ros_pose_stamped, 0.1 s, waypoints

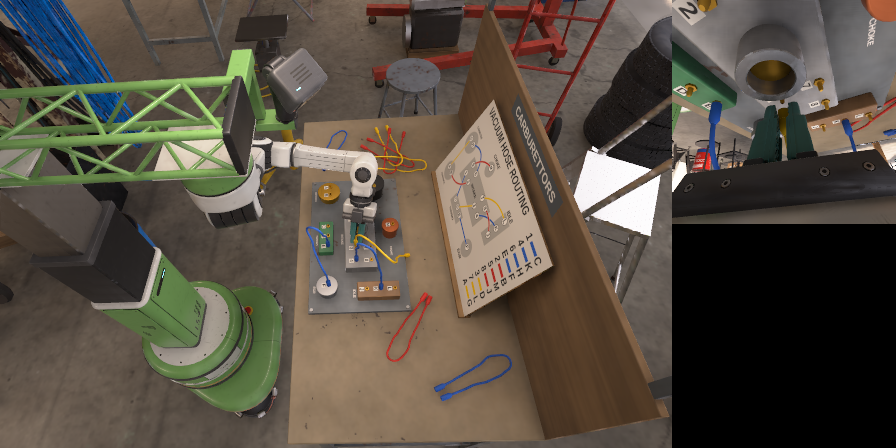R 591 125 90, -13 -49 -86, 97 -25 0, 12. Base. Camera 592 -495 1125, -5 55 -84, 100 0 -7
pose: {position: {x: 0.5910, y: 0.1255, z: 0.0895}, orientation: {x: 0.763, y: 0.592, z: -0.206, w: 0.158}}
gripper: {position: 0.0122}
base: {forward: 0.0000, left: 0.0000, turn_left: 0.000}

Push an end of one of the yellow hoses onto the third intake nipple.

pose: {position: {x: 0.5910, y: 0.1275, z: 0.0835}, orientation: {x: 0.763, y: 0.593, z: -0.206, w: 0.154}}
gripper: {position: 0.0000}
base: {forward: 0.0000, left: 0.0000, turn_left: -0.001}
